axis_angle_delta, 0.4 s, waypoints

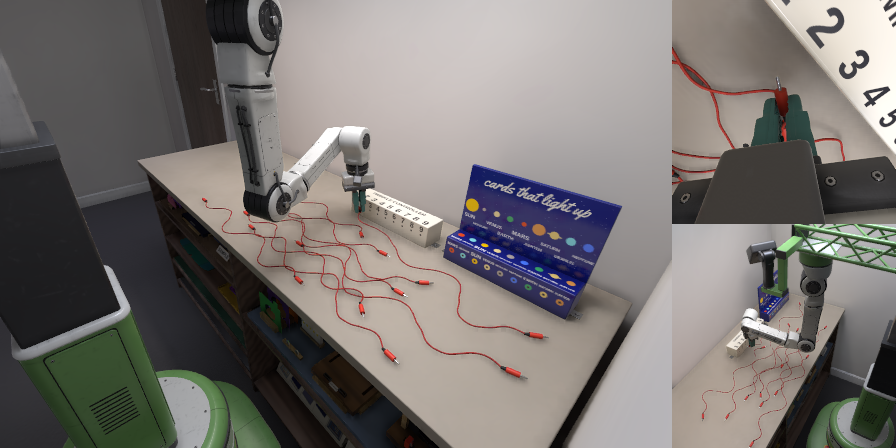R 682 34 66, 8 -4 -100, 84 -53 9, 10. Base. Camera -29 -679 576, 57 66 -50, 76 -65 0

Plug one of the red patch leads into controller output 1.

position: -1.5 2.0 1.6; rotation: 0.06 0.06 -1.00 20.5; gripper: 0.0
